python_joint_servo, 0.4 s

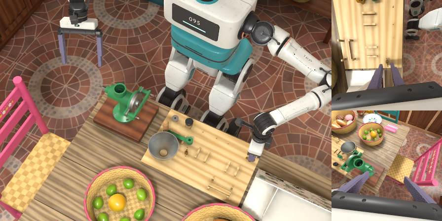R joints 63 61 -26 114 -94 102 18, 477 -293 279, 43 25 -87, 44 -90 -5, 128. L joints 50 83 -52 115 -95 90 -47, 368 414 74, 0 0 -100, -98 -22 0, 28. Torso joints 316. Base. Camera 1127 524 1664, -41 -27 -87, -55 84 -1
right.servo_j([1.103, 1.068, -0.460, 1.985, -1.642, 1.785, 0.312])
right.gripper.move(0.128)
left.servo_j([0.870, 1.447, -0.911, 2.000, -1.660, 1.573, -0.822])
left.gripper.move(0.028)
torso.move(0.316)
base.move(0.000, 0.000, 0.000)

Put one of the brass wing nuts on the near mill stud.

left.servo_j([0.860, 1.446, -0.917, 2.000, -1.668, 1.559, -0.822])
